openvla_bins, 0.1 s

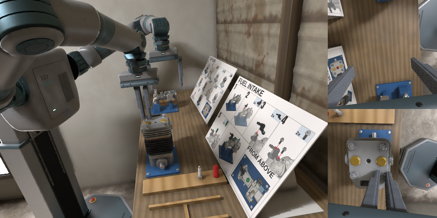R -65 22 737, 13 91 39, -99 10 11, 12. L 15 -113 949, 13 91 39, -99 14 -1, 126. Base. Camera 493, -13 -91 -39

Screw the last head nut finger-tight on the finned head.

128 128 128 125 109 119 0 128 128 128 128 128 128 251 128 128 128
